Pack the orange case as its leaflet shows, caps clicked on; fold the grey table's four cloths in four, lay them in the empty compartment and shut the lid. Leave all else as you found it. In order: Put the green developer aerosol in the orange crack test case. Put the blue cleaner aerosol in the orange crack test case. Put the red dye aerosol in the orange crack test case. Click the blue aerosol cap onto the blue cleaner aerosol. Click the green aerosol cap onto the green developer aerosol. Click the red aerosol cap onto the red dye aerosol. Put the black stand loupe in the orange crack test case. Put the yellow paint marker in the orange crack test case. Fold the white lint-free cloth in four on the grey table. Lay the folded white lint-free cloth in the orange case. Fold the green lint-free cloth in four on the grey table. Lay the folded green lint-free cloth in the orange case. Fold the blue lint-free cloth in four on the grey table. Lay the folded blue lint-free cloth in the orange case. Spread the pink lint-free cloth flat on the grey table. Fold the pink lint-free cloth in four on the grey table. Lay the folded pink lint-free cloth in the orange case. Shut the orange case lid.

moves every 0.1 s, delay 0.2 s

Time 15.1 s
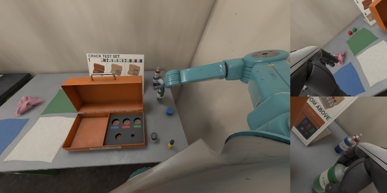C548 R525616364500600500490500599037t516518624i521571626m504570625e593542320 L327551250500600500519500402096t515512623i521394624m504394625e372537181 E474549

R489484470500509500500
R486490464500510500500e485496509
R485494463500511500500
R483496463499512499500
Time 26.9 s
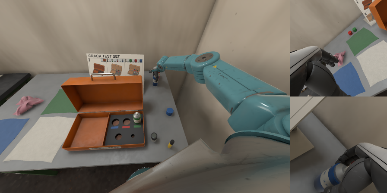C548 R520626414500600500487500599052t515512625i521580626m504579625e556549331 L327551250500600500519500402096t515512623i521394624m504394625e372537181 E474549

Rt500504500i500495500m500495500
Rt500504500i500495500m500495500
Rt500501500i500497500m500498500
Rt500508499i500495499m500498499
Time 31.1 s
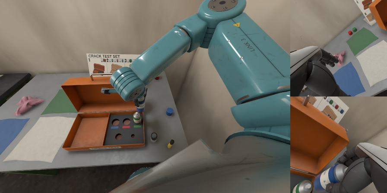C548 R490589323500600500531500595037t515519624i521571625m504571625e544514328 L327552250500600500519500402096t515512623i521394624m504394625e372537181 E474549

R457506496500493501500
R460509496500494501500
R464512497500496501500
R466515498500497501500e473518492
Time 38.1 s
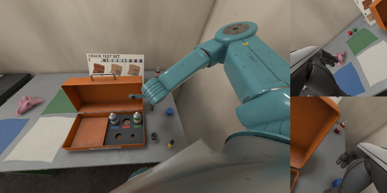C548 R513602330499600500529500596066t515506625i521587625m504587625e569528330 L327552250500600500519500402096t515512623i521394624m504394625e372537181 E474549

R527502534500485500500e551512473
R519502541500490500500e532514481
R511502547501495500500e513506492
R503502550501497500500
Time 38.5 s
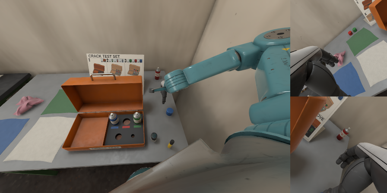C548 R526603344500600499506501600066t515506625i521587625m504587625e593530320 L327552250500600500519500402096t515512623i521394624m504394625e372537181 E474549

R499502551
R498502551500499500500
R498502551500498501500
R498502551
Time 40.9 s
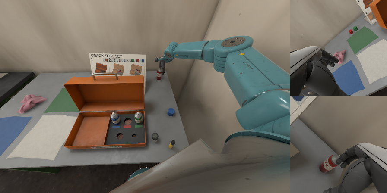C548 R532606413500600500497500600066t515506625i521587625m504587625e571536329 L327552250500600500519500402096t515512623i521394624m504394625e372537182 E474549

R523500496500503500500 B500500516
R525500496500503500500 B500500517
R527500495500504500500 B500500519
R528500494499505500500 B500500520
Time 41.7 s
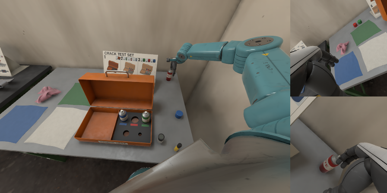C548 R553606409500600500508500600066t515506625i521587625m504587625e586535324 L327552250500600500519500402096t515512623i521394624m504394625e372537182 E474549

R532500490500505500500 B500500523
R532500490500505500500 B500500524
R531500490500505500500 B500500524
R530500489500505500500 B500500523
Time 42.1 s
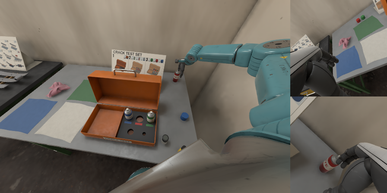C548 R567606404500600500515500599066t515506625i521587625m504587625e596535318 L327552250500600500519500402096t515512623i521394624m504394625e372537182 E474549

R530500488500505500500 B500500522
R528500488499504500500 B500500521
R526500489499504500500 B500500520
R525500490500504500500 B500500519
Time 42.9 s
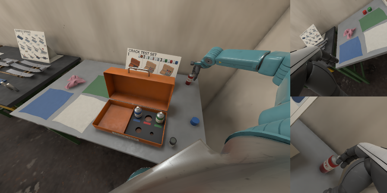C548 R589606395500600500527500596066t515506625i521587625m504587625e609536307 L327552250500600500519500402096t515512623i521394624m504394625e372537182 E474549

R513500493 B500500510
R511500495500502500500 B500500508
R508500496 B500500507
R505500497 B500500505
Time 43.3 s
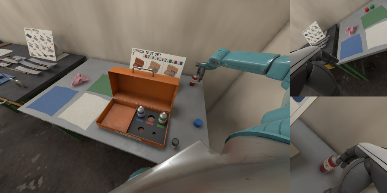C548 R596606392500600500530500595066t515506625i521587625m504587625e613537302 L327552250500600500519500402096t515512623i521394624m504394625e372537182 E474549

R503500499
R501500500
hold
hold
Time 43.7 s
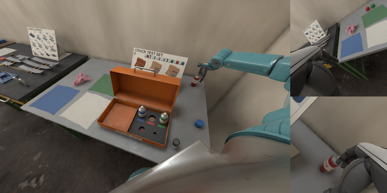C548 R598606391500600500531500595066t515506625i521587625m504587625e614538301 L327552250500600500519500402096t515512623i521394624m504394625e372537181 E474549

R500500501
R502500507
R505501514501500500500
R509501523
R511501529501500499500
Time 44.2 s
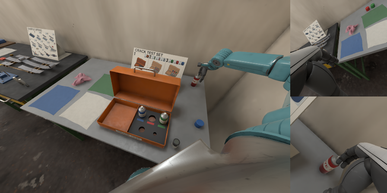C548 R598606392500600500531500595066t515506625i521587625m504587625e613537302 L327552250500600500519500402096t515512623i521394624m504394625e372537181 E474549

R512502534502501499500
R512504534502501499500
R510511528502500499500
R507519520502500499500
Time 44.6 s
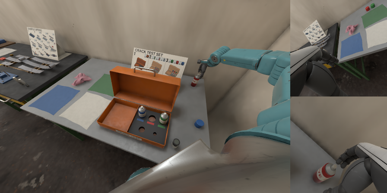C548 R603607404500600501532499595066t515506625i521587625m504587625e605537311 L327552250500600500519500402096t515512623i521394624m504394625e372537181 E474549

R504525511
R502527504
R501526500
R501524500
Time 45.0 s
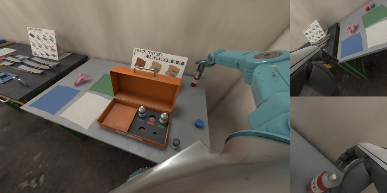C548 R606614412501600503532497595066t515506625i521587625m504587625e595543319 L327552250500600500519500402096t515512623i521394624m504394625e372537181 E474549

R500520500
R500515500
R500508500
hold
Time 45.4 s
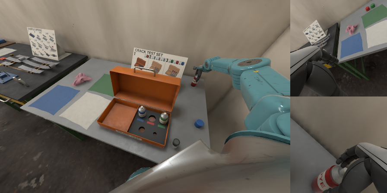C548 R606624413501600503532497595066t515506625i521587625m504587625e590550321 L327552250500600500519500402096t515512623i521394624m504394625e372537181 E474549

hold
hold
Rt500505500i500495500m500495500
hold
Rt500505500i500495500m500495500
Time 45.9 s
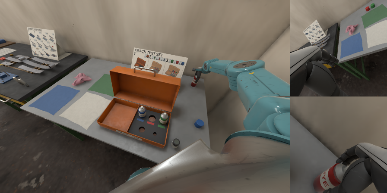C548 R606626413501600504532496595066t515506625i521587625m504587625e589552321 L327552250500600500519500402096t515512623i521394624m504394625e372537181 E474549

Rt500504500i500495500m500495500
Rt500504500i500495500m500495500
Rt500504500i500495500m500495500
Rt500504500i500495500m500495500
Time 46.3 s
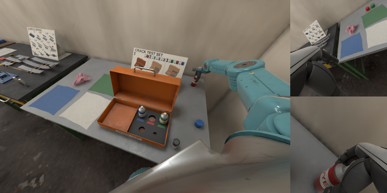C548 R606626413501600503532496595053t515512625i521580625m504581625e589552321 L327552250500600500519500402096t515512623i521394624m504394625e372537181 E474549

Rt500504500i500495500m500495500
Rt500504500i500495500m500495500
Rt500504500i500495500m500495500
Rt500500499i500499500m500495500
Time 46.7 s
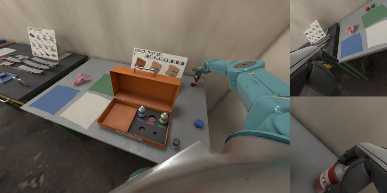C548 R606626413501600504532496595042t515517625i521574626m504574625e589552321 L327552250500600500519500402096t515512623i521394624m504394625e372537181 E474549

R500500500t501508499i499495499m500498499
Rt501518496i499490497m500496498
Rt502526494i499485496m500494497
hold
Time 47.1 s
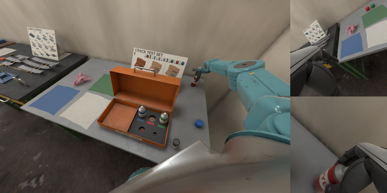C548 R606626413501600503532496595039t515518624i521572625m504572625e589552321 L327552250500600500519500402096t515512623i521394624m504394625e372537181 E474549

Ri500484497m501492498
Ri500484496
hold
hold
R500493500
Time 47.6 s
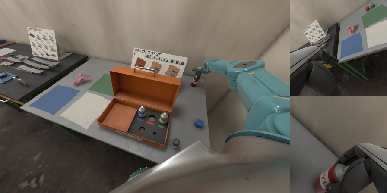C548 R606626413501600503532496595037t515519624i522571625m504572625e589552321 L327552250500600500519500402096t515512623i521394624m504394625e372537181 E474549

R500486500
R500479500
R499474498
R497470492
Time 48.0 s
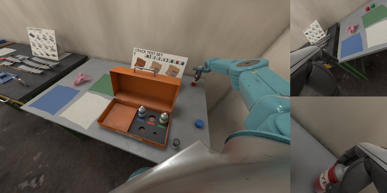C548 R606623413501600504532496595037t515519624i522571625m504572625e590549321 L327552250500600500519500402096t515512623i521394624m504394625e372537181 E474549

R495470483
R491475471
R487480461
R485484456
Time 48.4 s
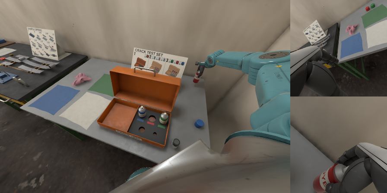C548 R605611409501600504532496595037t515519624i522571625m504572625e600540315 L327552250500600500519500402096t515512623i521394624m504394625e372537181 E474549

R484486455
R484486455
R484486455
R485487455
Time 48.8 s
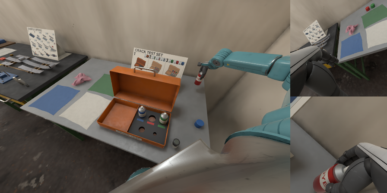C548 R599604392502600504532495595037t515519624i522571625m504572625e615538300 L327552250500600500519500402096t515512623i521394624m504394625e372537181 E474549

R485487456e513510469
R486488458e511512471
R487489462
R490491469
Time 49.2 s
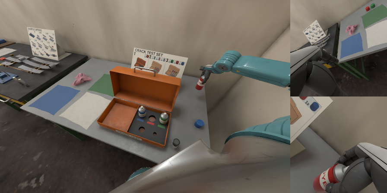C548 R593598373501600505532495595037t515519624i522571625m504572625e623541285 L327552250500600500519500402096t515512623i521394624m504394625e372537181 E474549

R492493477
R496497487
hold
hold
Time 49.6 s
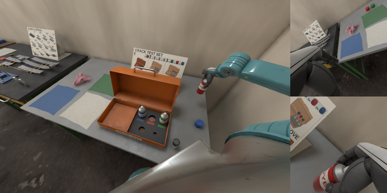C548 R588594360501600505532495595037t515519624i522571625m505572625e625544276 L327552250500600500519500402096t515512623i521394624m504394625e372537181 E474549

R500500500
hold
R499500500
R498500501 B500500499
R498500502500499500500 B500501497
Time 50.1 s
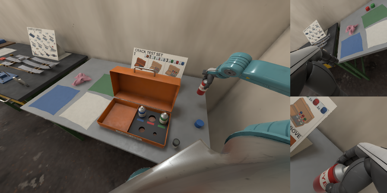C548 R588594359501600504532496595037t515519624i522571625m505572625e626544276 L327552250500600500519500402096t515512623i521394624m504394625e372537181 E474549

R497499503 B501501495
R495499503500499500500 B501501494
R493500505500498500500 B501501493
R493500505500498500500 B501502491
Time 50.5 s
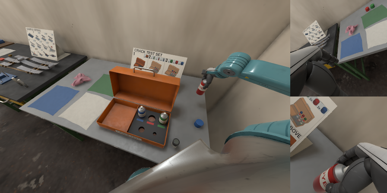C548 R587594359501600504531496595037t515519624i522571625m505572625e625544277 L327552250500600500519500402096t515512623i521394624m504394625e372537181 E474549

R492499506500498500500 B501502490
R490499507500498500500 B501502488
R488500507500497500500 B501502487
R488500508500497500500 B501502486
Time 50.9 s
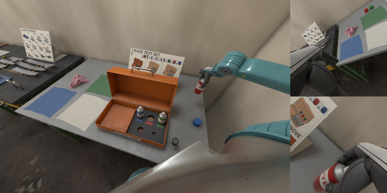C548 R584594361501600503529496596037t515519624i522571625m505572625e624543280 L327552250500600500519500402096t515512623i521394624m504394625e372537181 E474549

R487499509500497500500 B501503485
R486499509500496500500 B502503483
R484499509500496500500 B502503482
R484500509500496500500 B502503482
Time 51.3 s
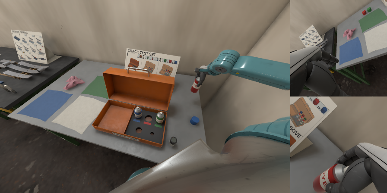C548 R579594365501600503525497597037t515519624i522571625m505572625e622541286 L327552250500600500519500402096t515512623i521394624m504394625e372537181 E474549

R483500510500496500500 B502504481
R481499510500496500500 B502504479
R480499510500496500500 B502504478
R480499510500495500500 B502504478
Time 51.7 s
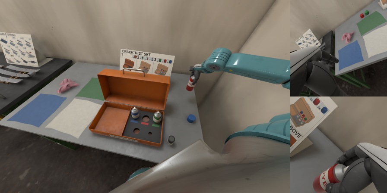C548 R572594369501600503519497598037t515519624i522571625m505572625e619539292 L327552250500600500519500402096t515512623i521394624m504394625e372537181 E474549

R480500510501495500500 B502504478
R479500509501495501500 B502504477
R478500509500495500500 B502504477
R478499509500495500500 B503504476
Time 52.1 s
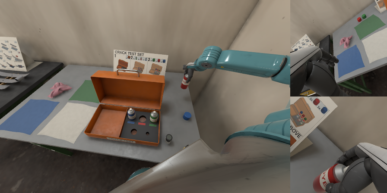C548 R563594373501600504512496599037t515519624i522571625m505572625e615537299 L327552250500600500519500402096t515512623i521394624m504394625e372537181 E474549

R477499509500495500500 B503504476
R477500509500495500500e486492517 B502504476
R477500508500495500500 B502504476
R477498507500495501500t503524494i498485496 B503504476
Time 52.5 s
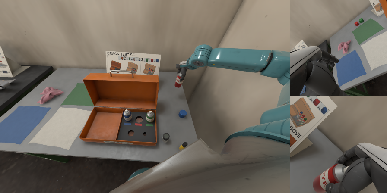C548 R554594377500600504505496600037t515519624i522571625m505572625e610535306 L327552250500600500519500402096t515512623i521394624m504394625e372537181 E474549

R477500507500495500500 B503505476
R477500508500495500500 B502505476
R477499506500495500500 B502504476
R478499505500495500500 B502504477
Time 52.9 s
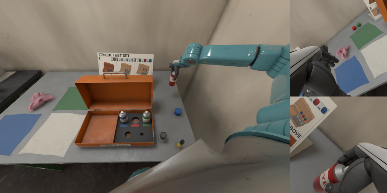C548 R544594380500600503497497600037t516519624i521571625m504571625e604532312 L327552250500600500519500402096t515512623i521394624m504394625e372537181 E474549

R478500505500495500500 B502504478
R478499505501495500500 B502504478
R478499504501495500500 B502504479
R480499503500496500500 B502503480
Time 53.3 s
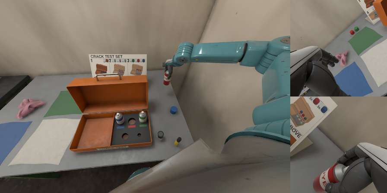C548 R534594383500600503490497599037t516519624i521571625m504571625e597531317 L327552250500600500519500402096t515512623i521394624m504394625e372537181 E474549

R480500503500496501500 B502503480
R482500503500496501500 B502503481
R483500502500496500500 B502503482
R483499502500497500500 B502503484
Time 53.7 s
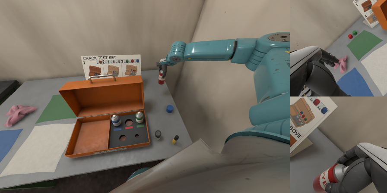C548 R526594384499600504484496599037t516519624i521571625m504571625e592531321 L327552250500600500519500402096t515512623i521394624m504394625e372537181 E474549

R484499502500497500500e488496506 B502503485
R485499501500497500500e489495505 B501503486
R487499501500497500500 B501503487
R489499500500497500500t501524494 B501502488
